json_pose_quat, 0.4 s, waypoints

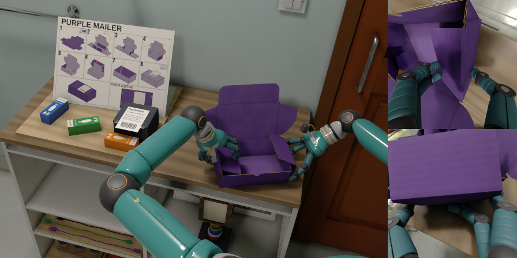R 651 7 25, -13 76 -63, 99 11 -7, 97, tips 0 -79 139, 12 70 148, -12 -1 139. L 637 197 55, 27 -45 -85, 1 88 -47, 55, tips 0 44 145, 12 -29 146, -12 -28 146. Base. Camera -350 329 995, 76 -2 -64, 0 -100 4
{"right": {"position": [0.651, 0.007, 0.025], "rotation": [0.341, -0.613, -0.663, -0.261], "gripper": 0.097, "thumb": [0.000, -0.079, 0.139], "index": [0.012, 0.070, 0.148], "middle": [-0.012, -0.001, 0.139]}, "left": {"position": [0.637, 0.197, 0.055], "rotation": [0.135, -0.029, 0.961, -0.240], "gripper": 0.055, "thumb": [0.000, 0.044, 0.145], "index": [0.012, -0.029, 0.146], "middle": [-0.012, -0.028, 0.146]}, "base": [0.000, 0.000, 0.000]}

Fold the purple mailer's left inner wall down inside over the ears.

{"right": {"rotation": [0.342, -0.613, -0.663, -0.260], "gripper": 0.081, "thumb": [0.000, -0.067, 0.149], "index": [0.013, 0.065, 0.149]}, "left": {"position": [0.637, 0.196, 0.053], "rotation": [0.135, -0.029, 0.961, -0.241], "gripper": 0.052, "thumb": [0.000, 0.041, 0.145], "index": [0.012, -0.028, 0.146]}}
